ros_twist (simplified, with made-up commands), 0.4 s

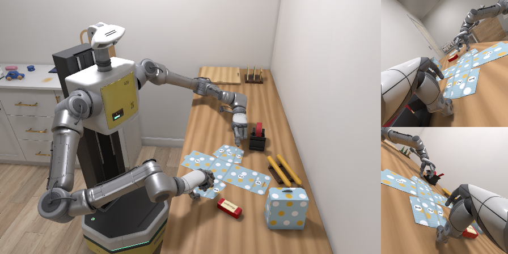R 651 -158 852, 24 44 -87, 41 76 50, 38, tips 13 13 127, 16 89 129, 7 47 80, -11 44 71. L 653 167 852, 23 -44 -87, -40 77 -50, 39, tips 13 -13 128, 16 -88 129, 7 -47 80, -11 -44 72. Base. Camera 994 -846 1643, -42 72 -55, 87 50 -1

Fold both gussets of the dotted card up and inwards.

right_twist: {linear: {x: 0.000, y: 0.002, z: -0.016}, angular: {x: 0.00, y: 0.00, z: 0.00}}
right_gripper: {position: 0.038}
right_thumb: {thumb_x: 0.000, thumb_y: 0.000, thumb_z: 0.000}
right_index: {index_x: 0.000, index_y: 0.000, index_z: 0.000}
right_middle: {middle_x: 0.000, middle_y: 0.000, middle_z: 0.000}
right_ring: {ring_x: 0.000, ring_y: 0.000, ring_z: 0.000}
left_twist: {linear: {x: 0.000, y: -0.003, z: -0.015}, angular: {x: 0.00, y: 0.00, z: 0.00}}
left_gripper: {position: 0.038}
left_thumb: {thumb_x: 0.000, thumb_y: 0.000, thumb_z: 0.000}
left_index: {index_x: 0.000, index_y: 0.000, index_z: 0.000}
left_middle: {middle_x: 0.000, middle_y: 0.000, middle_z: 0.000}
left_ring: {ring_x: 0.000, ring_y: 0.000, ring_z: 0.000}
cmd_vel: {linear: {x: 0.000, y: 0.000}, angular: {z: 0.000}}
